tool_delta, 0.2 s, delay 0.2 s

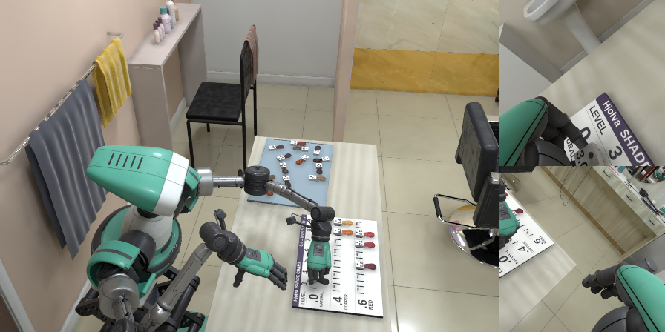R 5 1019 838, 1 100 1, 99 -1 10, 96, tips 15 -12 123, 21 106 124, 4 106 125, -13 107 122, -28 104 102. L 184 1301 1081, -1 100 0, 17 0 99, 11, tips 15 -28 124, 15 -64 125, 7 -45 62, -10 -43 56, -22 -42 51. Base. Camera 2191, -1 61 79, 100 2 0

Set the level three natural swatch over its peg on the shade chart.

R500500500t500500500 L497499502499496496489t501487497i502511497m500500500r500500500l501501501 B500500500
